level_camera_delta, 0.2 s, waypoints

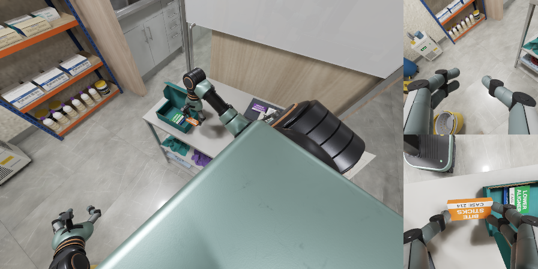R -42 610 469, -6 99 -8, -80 0 60, 61, tips 0 -41 145, 12 40 147, -12 34 147. L -426 576 36, -54 62 57, 84 39 37, 36, tips 0 27 145, 12 -26 146, -12 -26 146. Base. Head -43 58. Camera 748, 0 85 52, 100 0 0

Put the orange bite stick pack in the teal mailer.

R460507510505498496484t500513498i500487498m500491499 L500500500500500500499t500500500i500500500m500500500 B500500500
